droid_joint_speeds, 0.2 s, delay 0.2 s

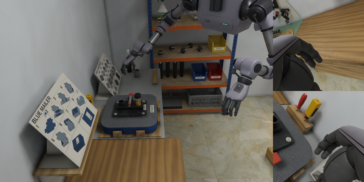R joints -33 55 96 23 -29 44, 343 -568 280, 0 1 -100, 96 -29 0, 57, tips 15 11 125, 24 82 125, 5 83 125, -11 40 66, -27 38 60. L joints -14 25 134 16 -81 17, 391 330 417, 0 0 -100, -100 0 0, 60, tips 15 -9 125, 24 -85 126, 5 -85 125, -14 -85 122, -36 -85 110. Torso joints 728. Base. Camera 1311 819 1143, -51 -68 -52, -77 63 -7

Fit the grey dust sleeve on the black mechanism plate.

[0.00, -0.02, 0.01, -0.01, -0.01, 0.00, 0.41, 0.000, 0.000, 0.000, 0.000, 0.000, 0.000, 0.000, 0.000, 0.000, 0.000, 0.000, 0.000, 0.000, 0.000, 0.000, -0.01, 0.03, 0.00, 0.01, 0.01, 0.02, 0.38, 0.000, 0.000, 0.000, 0.000, 0.000, 0.000, 0.000, 0.000, 0.000, 0.000, 0.000, 0.000, 0.000, 0.000, 0.000, 0.000, -0.163, -0.201, -0.34]
